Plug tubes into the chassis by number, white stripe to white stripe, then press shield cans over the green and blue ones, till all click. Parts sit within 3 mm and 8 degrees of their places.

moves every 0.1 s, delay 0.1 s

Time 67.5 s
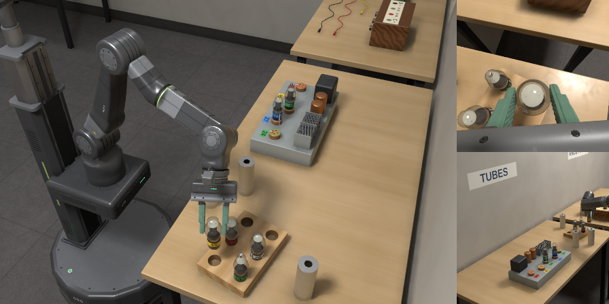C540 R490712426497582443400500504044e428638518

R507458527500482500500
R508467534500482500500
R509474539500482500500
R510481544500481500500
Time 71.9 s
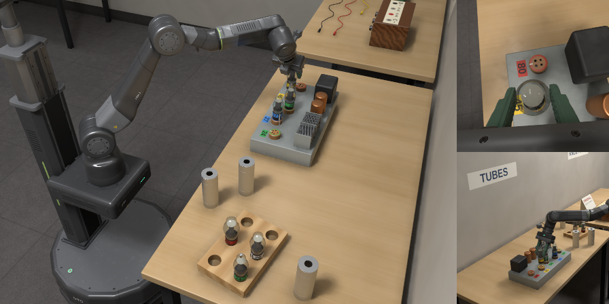C540 R560711608527582550588500452043e452650566

R499499500
hold
hold
R498499499
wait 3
R499500499
R499502499
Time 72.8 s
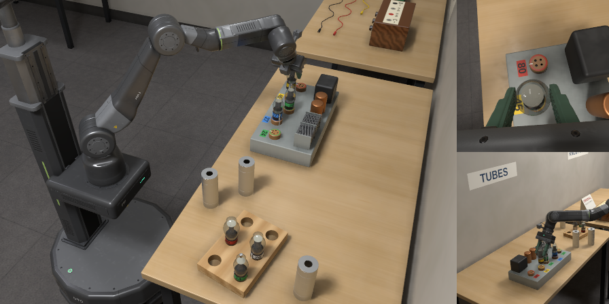C540 R559712608527582550588500452043e451650566

R499504499500499499500
R499504499
R499504499
R499504499
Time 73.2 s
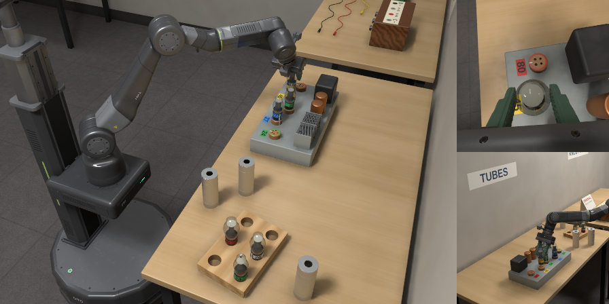C540 R560713608528582551588499453043e452650566

R499504500
R499504500
R498504500
R498504499
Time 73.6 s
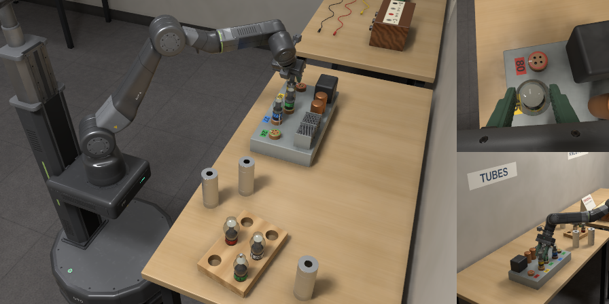C540 R560716608528582550588499453044e452650566

R499506499
R499507500
R499507500
R498507500
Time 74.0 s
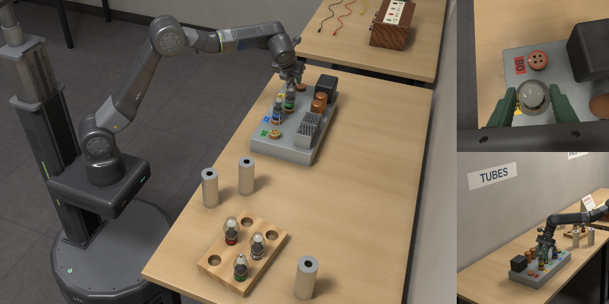C540 R560717608528581551588499453044e452650566

R499509500
R499511500
R499512501
R499514501
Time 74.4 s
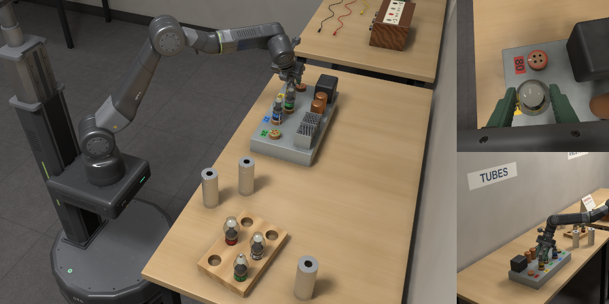C540 R560718608529581551588499452043e452650566

R500512501
R500511501
R500509501
R499507501
R499504500
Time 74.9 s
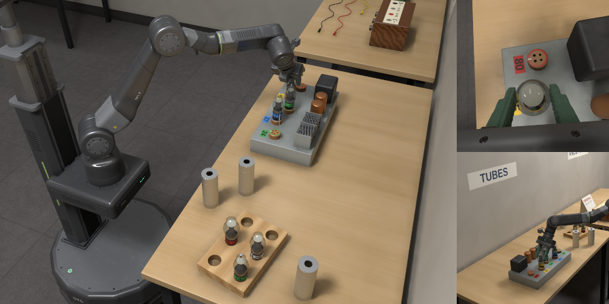C540 R560719608529581551588499452044e453651566

R499502500
R499499500
R499498500
hold
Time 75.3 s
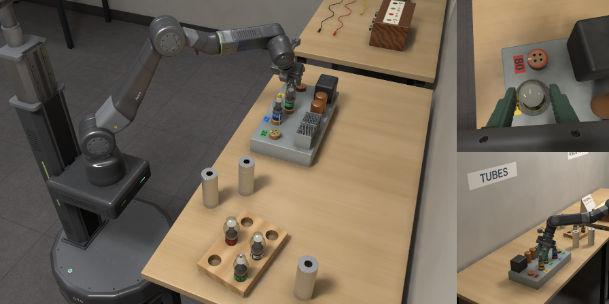C540 R560719608528582551588499452044e452651566

hold
R498498500500500500524
hold
hold
R499498499
